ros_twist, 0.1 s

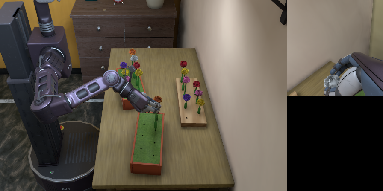R 519 -448 214, 72 24 -65, 34 -94 3, 29, tips 13 18 104, 20 57 105, 5 60 106, -9 35 51, -18 34 47. Base. Camera 402 -1257 965, 6 76 -65, 100 -8 0

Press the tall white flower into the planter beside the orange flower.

twist: {linear: {x: 0.000, y: 0.000, z: 0.000}, angular: {x: 0.00, y: 0.00, z: 0.00}}
gripper: {position: 0.013}
thumb: {thumb_x: 0.000, thumb_y: 0.000, thumb_z: 0.000}
index: {index_x: 0.000, index_y: 0.000, index_z: 0.000}
middle: {middle_x: 0.000, middle_y: 0.000, middle_z: 0.000}
ring: {ring_x: 0.000, ring_y: 0.000, ring_z: 0.000}
little: {little_x: 0.000, little_y: 0.000, little_z: 0.000}
cmd_vel: {linear: {x: 0.000, y: 0.000}, angular: {z: 0.00}}
